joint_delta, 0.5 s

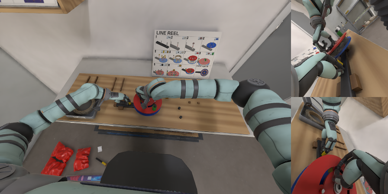R joints 76 31 -81 102 57 -63 73, 454 64 89, 4 4 -100, 71 71 5, 2, tips 15 27 92, 16 47 93, 6 37 53. L joints 29 54 -38 100 112 -53 -42, 442 160 39, 8 -28 -96, -25 92 -29, 0, tips 13 -43 102, 18 -47 106, 3 -41 103. Torso joints 253. Base. Camera 124 7 587, 56 5 -83, 8 -100 -1

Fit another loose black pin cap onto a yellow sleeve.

R512504501499526504482503t500497500i500503500m500500500 L498488492480494498490501t501495498i499509497m500504500 T499
